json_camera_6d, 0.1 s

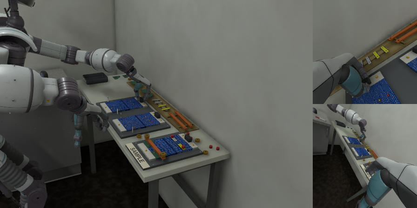R -256 120 1219, -2 90 43, 49 -36 79, 119, tips 21 -14 152, 30 130 154, 6 130 155. L -91 -36 1944, -11 91 40, -89 8 -44, 14, tips 21 -40 153, 29 -74 154, 6 -74 154. Base. Camera 824, 2 -91 -42
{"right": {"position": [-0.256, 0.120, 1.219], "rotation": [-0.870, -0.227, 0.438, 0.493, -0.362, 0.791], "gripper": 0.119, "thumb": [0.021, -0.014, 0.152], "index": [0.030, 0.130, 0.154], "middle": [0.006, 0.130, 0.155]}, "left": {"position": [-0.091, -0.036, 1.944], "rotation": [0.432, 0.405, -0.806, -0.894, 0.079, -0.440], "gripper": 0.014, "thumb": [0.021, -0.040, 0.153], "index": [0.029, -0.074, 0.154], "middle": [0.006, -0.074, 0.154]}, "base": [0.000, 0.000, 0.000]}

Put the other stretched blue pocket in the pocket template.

{"right": {"position": [-0.256, 0.120, 1.219], "rotation": [-0.870, -0.227, 0.438, 0.493, -0.362, 0.791], "gripper": 0.119, "thumb": [0.021, -0.014, 0.152], "index": [0.030, 0.130, 0.154], "middle": [0.006, 0.130, 0.155]}, "left": {"position": [-0.091, -0.035, 1.944], "rotation": [0.433, 0.405, -0.806, -0.894, 0.078, -0.441], "gripper": 0.013, "thumb": [0.021, -0.039, 0.153], "index": [0.030, -0.074, 0.154], "middle": [0.006, -0.074, 0.154]}, "base": [0.000, 0.000, 0.000]}
